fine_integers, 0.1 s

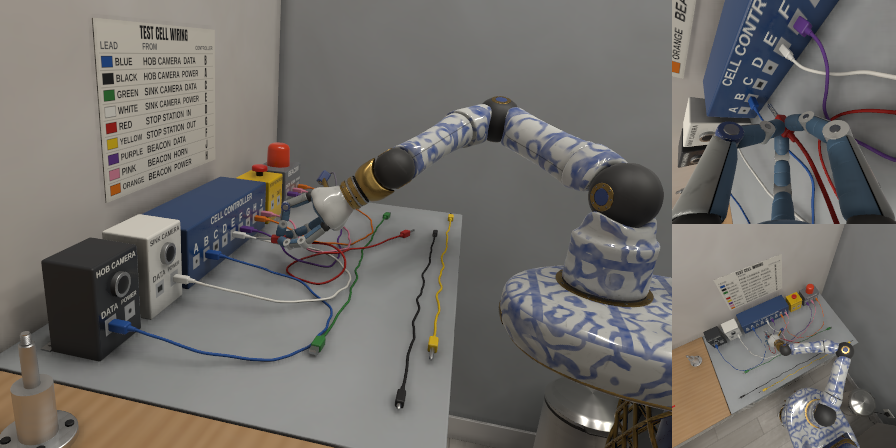R 650 56 77, 79 15 -60, -59 -11 -80, 6, tips 0 -8 141, 12 3 143, -12 4 143. Base. Camera 317 974 433, 23 -92 -32, -96 -26 7
64990,5618,7711,-17865,14803,-7347,601,0,-767,14109,1184,321,14308,-1244,403,14298,0,0,0

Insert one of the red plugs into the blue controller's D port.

67428,4185,6482,-17141,15885,-8010,1668,0,337,13409,-2218,-779,11507,2148,-610,11597,-1,23,1
